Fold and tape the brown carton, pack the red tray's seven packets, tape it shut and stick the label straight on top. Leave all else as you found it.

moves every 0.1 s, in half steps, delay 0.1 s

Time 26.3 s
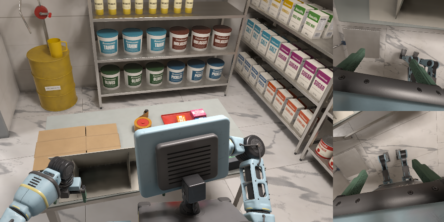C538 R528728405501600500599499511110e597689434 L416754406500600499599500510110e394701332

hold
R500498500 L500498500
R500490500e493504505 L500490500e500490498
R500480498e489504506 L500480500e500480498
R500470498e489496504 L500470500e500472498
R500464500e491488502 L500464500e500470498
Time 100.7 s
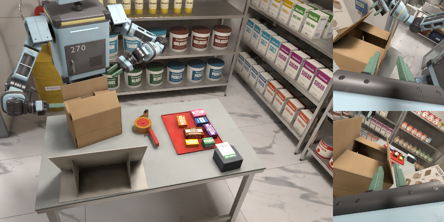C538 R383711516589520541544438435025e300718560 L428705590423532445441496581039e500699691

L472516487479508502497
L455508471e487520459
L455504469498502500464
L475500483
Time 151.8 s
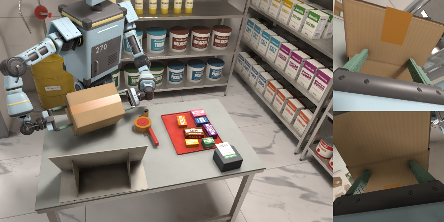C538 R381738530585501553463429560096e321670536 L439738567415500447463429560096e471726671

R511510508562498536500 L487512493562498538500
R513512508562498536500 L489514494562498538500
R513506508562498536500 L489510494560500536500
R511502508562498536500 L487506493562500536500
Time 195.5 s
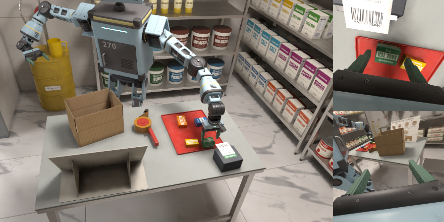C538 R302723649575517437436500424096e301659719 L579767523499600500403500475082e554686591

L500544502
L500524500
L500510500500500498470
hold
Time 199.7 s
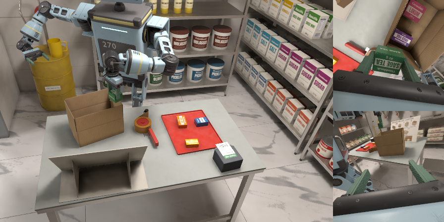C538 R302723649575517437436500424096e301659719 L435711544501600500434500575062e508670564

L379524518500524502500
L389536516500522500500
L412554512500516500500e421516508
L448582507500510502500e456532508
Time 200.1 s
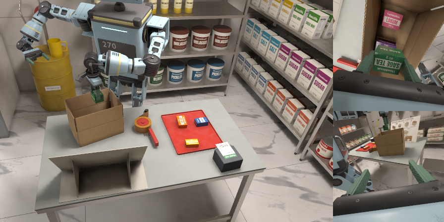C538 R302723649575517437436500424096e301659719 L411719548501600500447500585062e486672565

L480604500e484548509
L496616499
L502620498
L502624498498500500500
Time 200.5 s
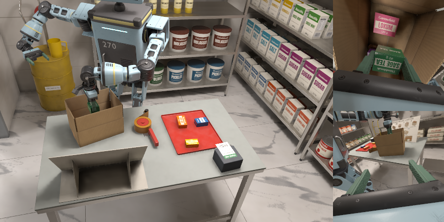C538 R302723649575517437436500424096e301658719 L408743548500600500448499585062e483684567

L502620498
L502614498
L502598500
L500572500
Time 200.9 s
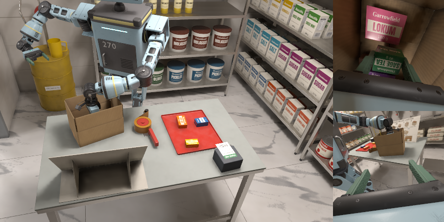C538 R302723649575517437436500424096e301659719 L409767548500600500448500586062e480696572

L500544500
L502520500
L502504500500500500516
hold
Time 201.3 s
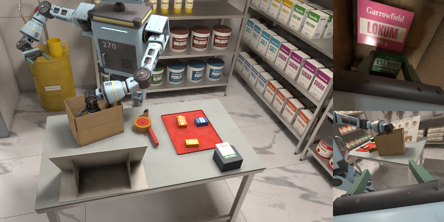C538 R302723649575517437436500424096e301659719 L409773548500600500448500586064e479699574

hold
hold
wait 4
L498448500
L498394500
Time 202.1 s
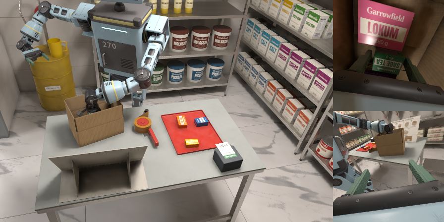C538 R302723649575517437436500424096e301659719 L409772548500600500448500585078e480697573

L498370500
L500376502e515442476
L500376500e508438477
L502376502e507440483
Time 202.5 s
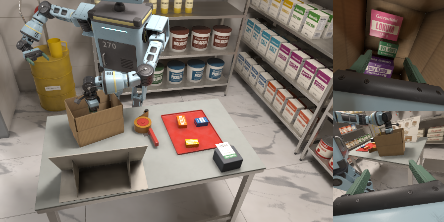C538 R302723649575517437436500424096e301659719 L408745548500600499448501586078e483685567

L513390505502496500500e515448486
L531406506502492500500
L565442512502486500500
L594472518500480500500
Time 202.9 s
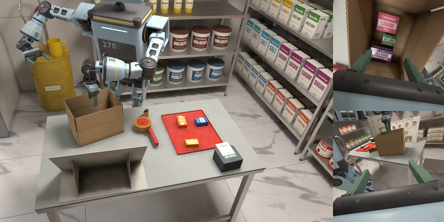C538 R302723649575517437436500424096e301659719 L413722549499600499445500583078e491676565

L614492521500474498500
L620498522502472498500
L624502523502472500500
L624502523500472500500e624498531
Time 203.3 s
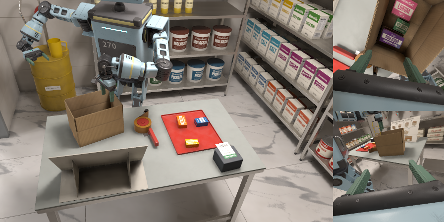C538 R302723649575517437436500424096e301659719 L438720553500600500430500571078e516678567

L625502526500472498500e621492541
L626502524502472498500e619490551
L624502523502472500500
L624504523502472500500
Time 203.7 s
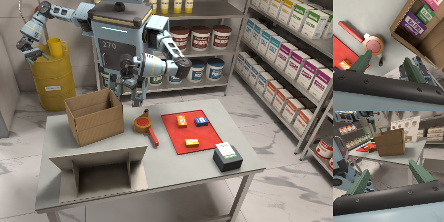C538 R302723649575517436436500424096e301659719 L465720558500600499417500555078e542676578

L624500523500474500500
L622502525500474498500
L620508524502472500500
L616516522502472500500
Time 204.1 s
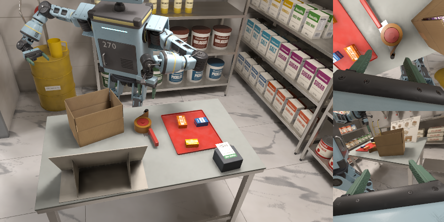C538 R302723649575517436436500424096e301659719 L491721564500600499407500537078e564670598

L610532519500472500500
L604548520500472498500
L596566518500472498500
L590580517500472500500
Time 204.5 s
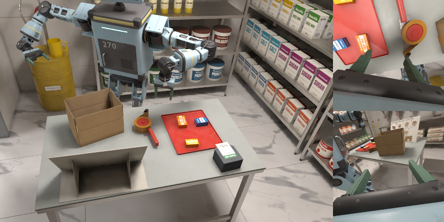C538 R302723649575517436436500424096e301659719 L515729568500600500401500516078e575663617

L586588516500474500500
L585590514498474500500
L585590514498472500500
L579584515500474498500
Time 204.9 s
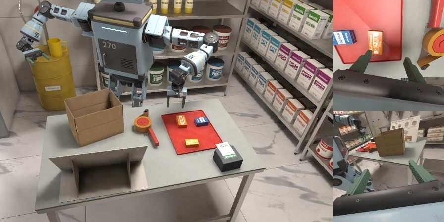C538 R302723649575517437436500424096e301659719 L533748571499600500400499496078e578658625

L549552511500484498500
L515518505
L502500500
hold
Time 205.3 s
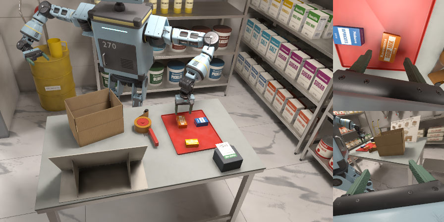C538 R302723649575517437436500424096e301659719 L542758573500600500401500486078e578658625

L500504500
L498534502
L495566505500498500500
L495570505
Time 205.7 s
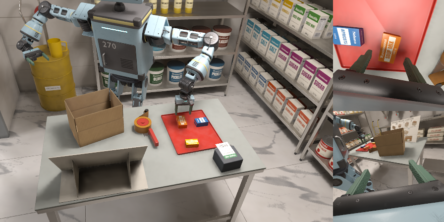C538 R302723649575517437436500424096e301659719 L542763573500600500401500486078e577662622

L498558502
L500550500
L500544502
L500526500
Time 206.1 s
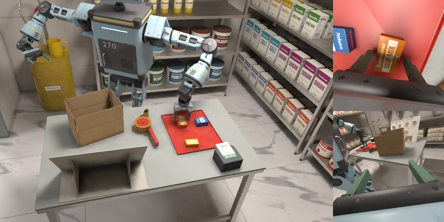C538 R302723649575517437436500424096e301659719 L541775574500600500401500485078e575668618

L500508500500500500464
hold
hold
hold
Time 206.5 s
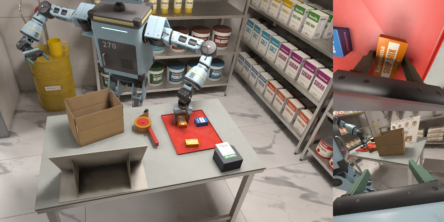C538 R302723649575517437436500424096e301659719 L541777574500600500401500485055e575668617

hold
hold
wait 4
L496450497
L487402495500498500500
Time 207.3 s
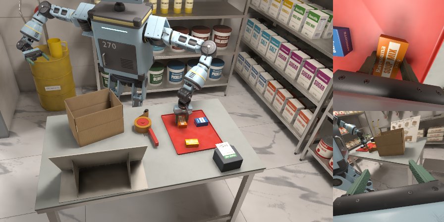C538 R302723649575517437436500424096e301659719 L541774574500600500401500485054e576666618

L465384491500496500500
L441392487500494500500
L424394480500492500500
L419398477502492502500
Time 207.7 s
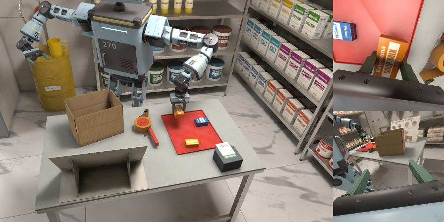C538 R302723649575517437436500424096e301659719 L530749571500600499402500481054e577660622

L417398478502492502500
L415400478500490500500
L409410477500490500500
L405422474500492500500e460528419
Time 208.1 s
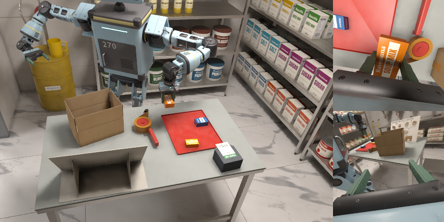C538 R302723649575517437436500424096e301659719 L512728566500600500403500474054e573666612

L397442473500492500500e445526404
L388460469500492500500e432528398
L378484467502492500500e414534394
L372490464500490502500e401528400
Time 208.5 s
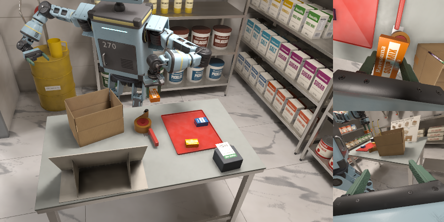C538 R302723649575517437436500424096e301659719 L488719560500600500405500468054e558672590

L372500466500490500500
L372500466500492500500
L370498465498492502500
L372500466498492502500
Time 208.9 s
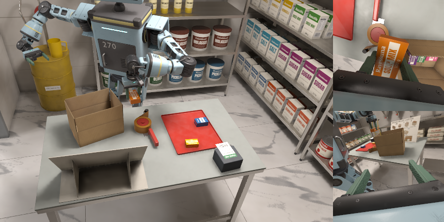C538 R302723649575517437436500424096e301659719 L460719552500600500408500461054e533677573

L372500466500492502500
L372500466500492500500e374494466
L374500466498492500500e374488476
L372498464498490502500e372488486
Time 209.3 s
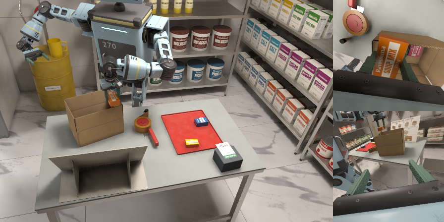C538 R302723649575517437436500424096e301658719 L432719545501600500410501456054e505676565

L372502464498490502500e368488498
L376502465498492502500e368484510
L392516470498494502500e380490520
L415540476498494502500e401502526
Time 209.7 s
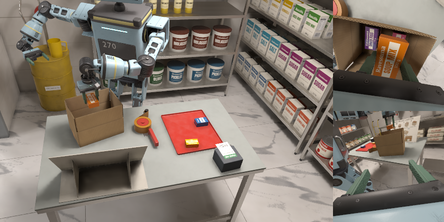C538 R302723649575517437436500424096e301658719 L405720538501600501414501450054e476673567

L450576483e439526523
L480604488e472546517
L499622494e487558516
L503622496e488556520
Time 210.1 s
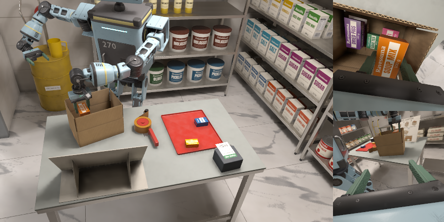C538 R302723649575517437436500424096e301659719 L398740536500600500414500448054e466681571

L502620498e481552525
L504614499e474550528
L502588498e477536524
L502560498e481524517
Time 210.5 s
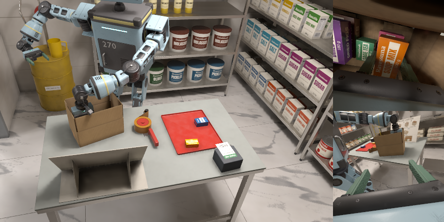C538 R302723649575517437436500424096e301659719 L398763536500600500414500448054e461691577

L502530498
L502510498500500500514
hold
hold
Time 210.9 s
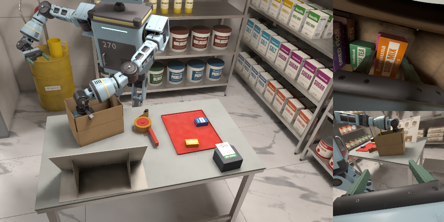C538 R302723649575517437436500424096e301659719 L398767536500600500414500448068e460692579

hold
hold
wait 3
L500446500
L500392500
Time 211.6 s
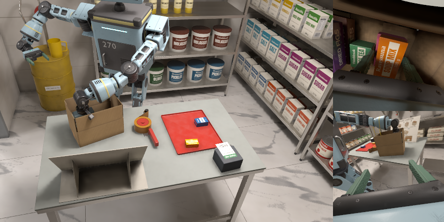C538 R302723649575517437436500424096e301659719 L398763536500600500414500448068e462691577

L500368500
L499372504e524440472
L502372502
L509380504502500500503
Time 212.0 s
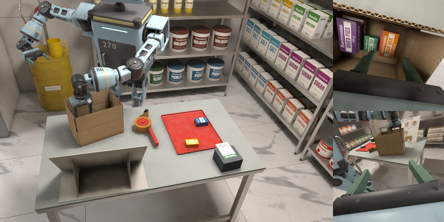C538 R302723649575517437436500424096e301659719 L399735536500600499414499448068e468679570

L535408509502502500500
L565438514
L596470520500504498500e608498476
L618490524500506498506e627508483
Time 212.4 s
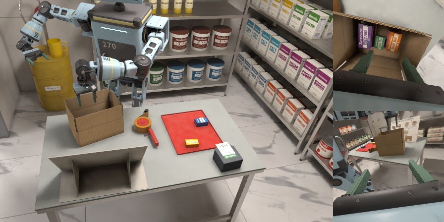C538 R302723649575517437436500424096e301659719 L412720539500600499413499450071e484675565

L627502528e633514496
L627502528502504500503e631512506
L627504530502506500500e629508516
L629504528502506498504
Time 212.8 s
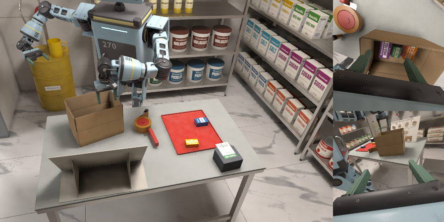C538 R302723649575517437436500424096e301659719 L439720544499600499412499453080e512677566

L627500528502506498500
L627502528502506500503
L627504530502506500500
L627502530502504498504
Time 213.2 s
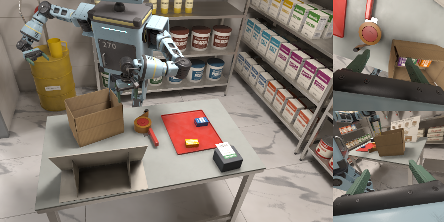C538 R302723649575517437436500424096e301659719 L466720550499600499410499457087e539677576

L627502528500504498500
L627502528500506500503
L627502528502506500500
L627500528502504498503
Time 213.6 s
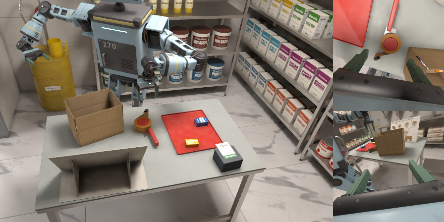C538 R302723649575517436436500424096e301659719 L494721556499600499408499461094e561672594

L625500528500504498500
L623502527500506500503
L623512527500506500500
L619522526500504500500
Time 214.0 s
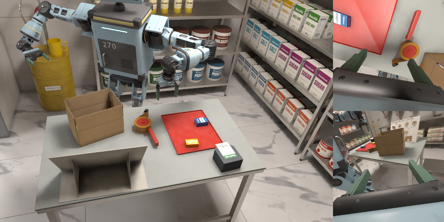C538 R302723649575517436436500424096e301659719 L521722562500600499407499465100e575662617

L615536526500504500500e525464586
L609550525500504498500
L606562522500506498500
L603574523500506500503
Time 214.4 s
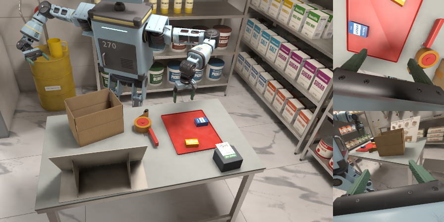C538 R302723649575517437436500424096e301659719 L545732567500600500405500468100e579655633

L601576523500504500500
L600576523500504498500
L600576523500506498500
L594570520498506500500
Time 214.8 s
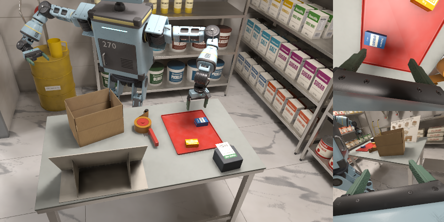C538 R302723649575517437436500424096e301659719 L567749572500600501404500472103e579653636

L559544513
L519514506
L500500500500500498500
hold
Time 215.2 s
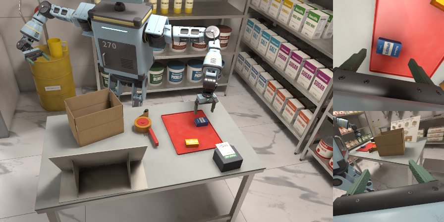C538 R302723649575517437436500424096e301659719 L574754574500600500404500473103e579653636

L498504500
L498534502
L497562504
L497570504
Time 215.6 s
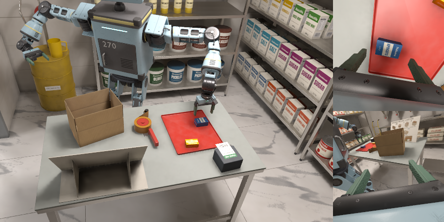C538 R302723649575517437436500424096e301659719 L574761574500600500404500473103e579656632

L497564504
L498554502
L500542500
L500524500
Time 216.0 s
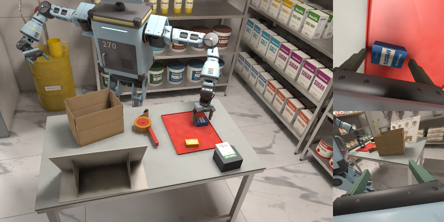C538 R302723649575517437436500424096e301659719 L573773575500600500404500473103e578661626

L500508502500500500464
hold
hold
hold
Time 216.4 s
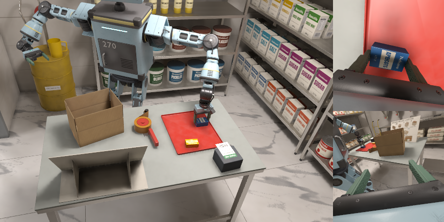C538 R302723649575517437436500424096e301659719 L573774575500600500404500473079e578661625

hold
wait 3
L496452499500502500500
L488406498500504500500e510466553
L468388496500510500500
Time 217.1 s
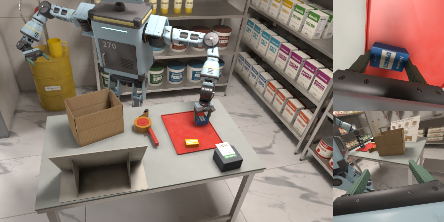C538 R302723649575517437436500424096e301659719 L572764574500600500403500474079e579657631

L446396494500516500500
L431398487500520500500
L421400485502524500500
L419402487502526500500
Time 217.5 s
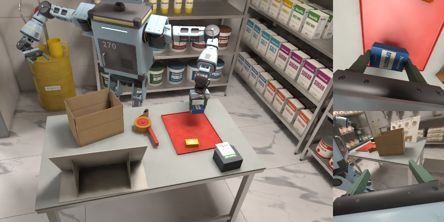C538 R302723649575517437436500424096e301659719 L559742572500600500401500489079e579652638

L417402486500526502500
L417404486500526502500
L415408486502526502500
L409420485502524500500
